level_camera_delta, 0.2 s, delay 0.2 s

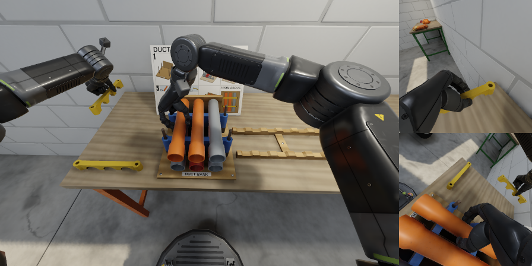R -70 328 331, 27 96 0, -96 27 1, 41, tips 16 19 125, 24 76 125, 7 76 126, -10 43 55, -22 42 50. L -411 332 556, 7 87 48, 99 0 -13, 13, tips 15 -34 126, 21 -62 127, 3 -61 126, -10 -40 66, -21 -39 60. Base. Head 1 39. Camera 450, 0 76 65, 100 0 0

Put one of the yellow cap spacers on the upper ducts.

R556446492500500500516t499491500i500507500m499507499r500498507l500498506 L573433472500536500487t499483495i500508498m501510496r500500500l500500500 B500500500 E499499
